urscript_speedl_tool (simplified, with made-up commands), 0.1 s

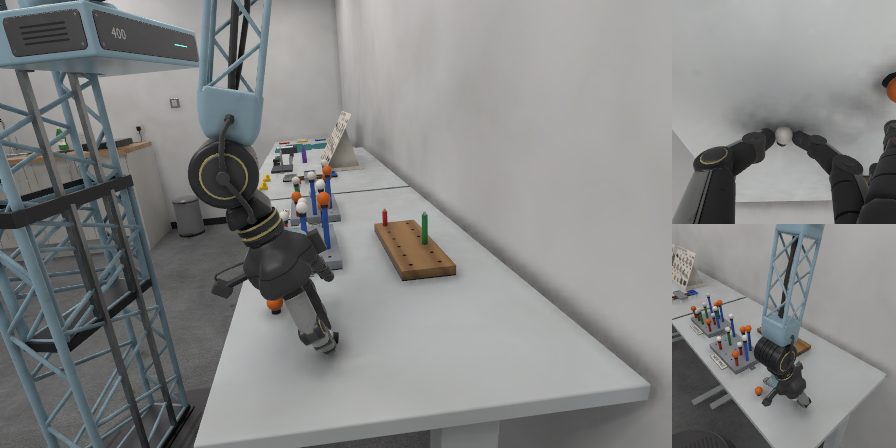R -47 338 503, 35 93 10, -13 -5 99, 21, tips 0 -24 176, 30 124 157, 0 21 178, -30 124 157. Camera 364, -3 32 95, 100 8 0

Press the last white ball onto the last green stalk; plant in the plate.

speedl(in_tool([0.000, 0.000, 0.000, 0.00, 0.00, 0.00]), a=5)
rq_move(246)
set_thumb([0.000, -0.010, -0.004])
set_index([0.000, -0.015, 0.010])
set_middle([0.000, 0.000, 0.000])
set_ring([0.000, -0.015, 0.010])
